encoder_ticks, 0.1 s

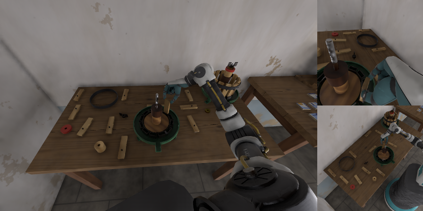R joints 28 47 104 82 -86 4, 493 -304 186, -17 42 -89, 90 43 3, 16, tips 16 24 125, 15 67 125, 7 44 66, -11 42 58, -22 41 53. Torso joints 311. Base. Head -26 43. Camera 96 -41 631, 61 -32 -72, -44 -90 2
2363,2584,3234,2987,1064,2095,16,16,24,125,15,67,125,7,44,66,-11,42,58,-22,41,53,311,0,0,2048,1753,2538

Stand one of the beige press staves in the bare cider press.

2357,2581,3234,2983,1068,2092,1,16,31,124,15,60,125,7,44,65,-11,42,58,-22,41,53,311,0,0,2048,1754,2538
